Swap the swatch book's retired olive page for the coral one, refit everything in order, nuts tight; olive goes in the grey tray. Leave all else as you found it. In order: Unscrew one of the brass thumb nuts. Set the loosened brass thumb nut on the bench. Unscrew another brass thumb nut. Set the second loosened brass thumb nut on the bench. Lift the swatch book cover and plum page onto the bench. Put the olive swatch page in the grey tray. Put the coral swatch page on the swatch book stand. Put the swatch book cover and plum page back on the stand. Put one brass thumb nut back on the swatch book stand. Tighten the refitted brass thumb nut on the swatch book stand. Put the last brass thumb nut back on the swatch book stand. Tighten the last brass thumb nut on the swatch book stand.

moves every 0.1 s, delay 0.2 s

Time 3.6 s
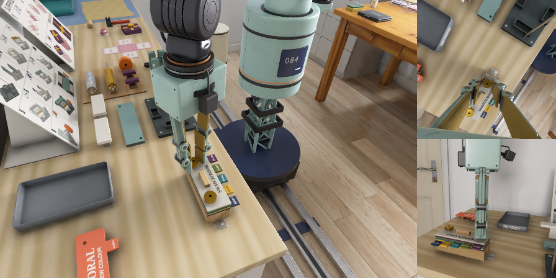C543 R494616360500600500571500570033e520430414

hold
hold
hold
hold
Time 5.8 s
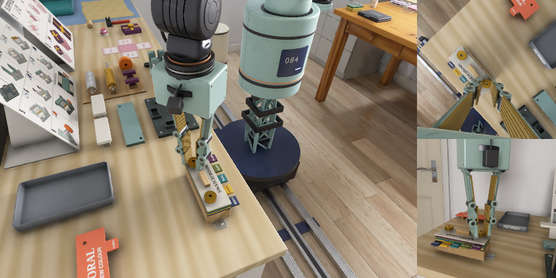C543 R494616361500600501404500529025e520430414

R500500498499457500500
R500500498500457500500
R500500498500457500500
R500500498500457500500
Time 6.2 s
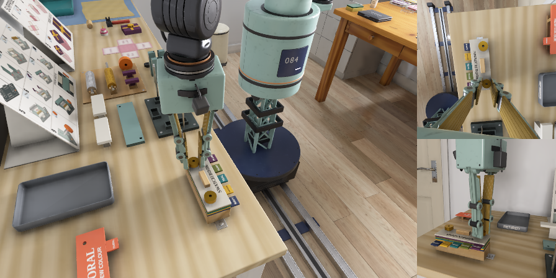C543 R494616361500600500405500469025e520430414

R500500498499457500500
R500500498499457500500
R500500499499457500500
R500500499500457500500
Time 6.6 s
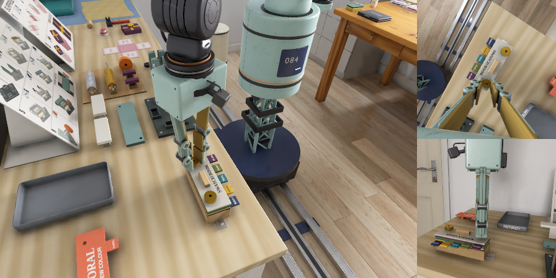C543 R494616361500600500440500420025e520430414

R501500499500457500500
R501500499500457500500
R501500499500457500500
R500500499500458500500
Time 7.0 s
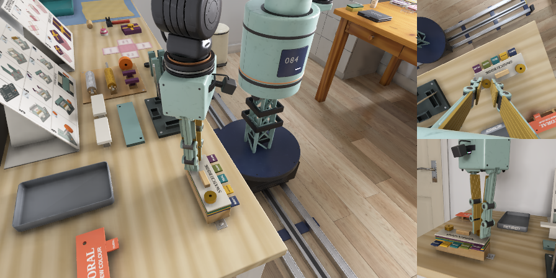C543 R494616361500600500498500400025e521430414

R500500499500457500500
R501500499500457500500
R501500499500457500500
R501500499500466500510
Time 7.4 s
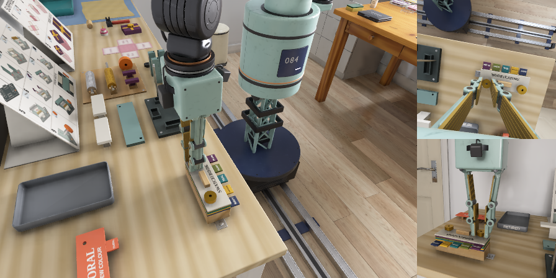C543 R494616360500600500555500417025e521429414

R500500499500482500508
hold
hold
hold
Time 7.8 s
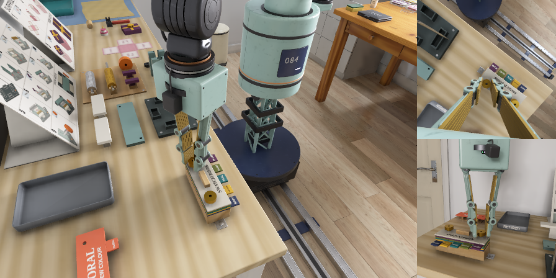C543 R494616360500600500578500438033e520429414

hold
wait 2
R501495501500508499500
R501491501500518499500
R500492501500530500500
